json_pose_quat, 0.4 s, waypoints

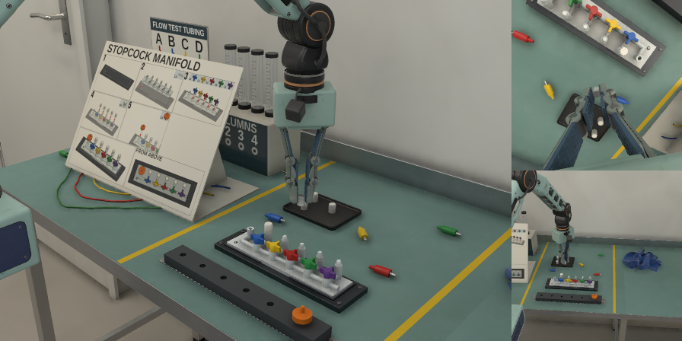R 531 -186 93, 0 0 -100, -70 71 0, 12. Base. Camera -179 -740 520, 67 62 -40, 68 -73 -1
{"arm": {"position": [0.531, -0.186, 0.093], "rotation": [0.001, 0.380, -0.925, 0.000], "gripper": 0.012}, "base": [0.000, 0.000, 0.000]}

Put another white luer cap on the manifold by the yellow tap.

{"arm": {"position": [0.503, -0.199, 0.093], "rotation": [0.003, 0.729, -0.684, -0.002], "gripper": 0.000}}
